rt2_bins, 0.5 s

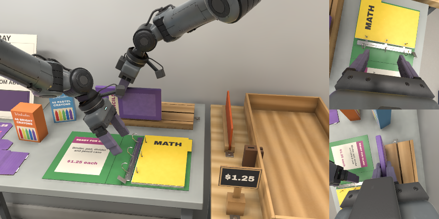R 415 -22 907, 7 44 -89, 99 -14 1, 17. L 238 -34 840, -7 -49 -87, -99 14 0, 80. Base. Camera -509 -149 1386, 86 -2 -51, -2 -100 0

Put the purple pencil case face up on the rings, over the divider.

0 128 128 161 131 129 124 228 128 128 128 128 128 128 38 128 128 128
